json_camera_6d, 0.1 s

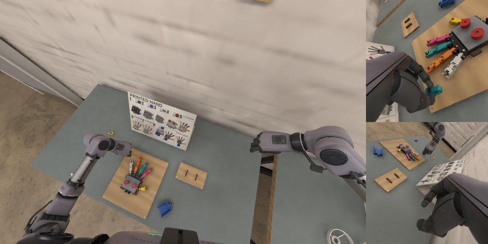R 328 125 539, 0 39 92, -98 -19 8, 13, tips 15 27 124, 22 66 125, 5 44 74, -11 40 66, -27 38 59. L -348 192 758, -15 32 94, -96 -29 -5, 4, tips 14 -33 124, 22 -60 125, 5 -44 64, -12 -41 57, -27 -39 52. Base. Camera 843, 0 -39 -92
{"right": {"position": [0.328, 0.125, 0.539], "rotation": [-0.200, 0.901, -0.385, -0.980, -0.185, 0.076], "gripper": 0.013, "thumb": [0.015, 0.027, 0.124], "index": [0.022, 0.066, 0.125], "middle": [0.005, 0.044, 0.074], "ring": [-0.011, 0.040, 0.066], "little": [-0.027, 0.038, 0.059]}, "left": {"position": [-0.348, 0.192, 0.758], "rotation": [-0.255, 0.903, -0.346, -0.956, -0.290, -0.052], "gripper": 0.004, "thumb": [0.014, -0.033, 0.124], "index": [0.022, -0.060, 0.125], "middle": [0.005, -0.044, 0.064], "ring": [-0.012, -0.041, 0.057], "little": [-0.027, -0.039, 0.052]}, "base": [0.000, 0.000, 0.000]}

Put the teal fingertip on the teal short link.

{"right": {"position": [0.328, 0.124, 0.539], "rotation": [-0.200, 0.901, -0.384, -0.980, -0.185, 0.076], "gripper": 0.014, "thumb": [0.015, 0.027, 0.124], "index": [0.022, 0.066, 0.125], "middle": [0.005, 0.044, 0.074], "ring": [-0.011, 0.040, 0.066], "little": [-0.027, 0.037, 0.059]}, "left": {"position": [-0.295, 0.208, 0.751], "rotation": [-0.274, 0.902, -0.333, -0.941, -0.322, -0.099], "gripper": 0.000, "thumb": [0.017, -0.046, 0.120], "index": [0.021, -0.048, 0.121], "middle": [0.005, -0.045, 0.063], "ring": [-0.012, -0.042, 0.056], "little": [-0.027, -0.040, 0.051]}, "base": [0.000, 0.000, 0.000]}
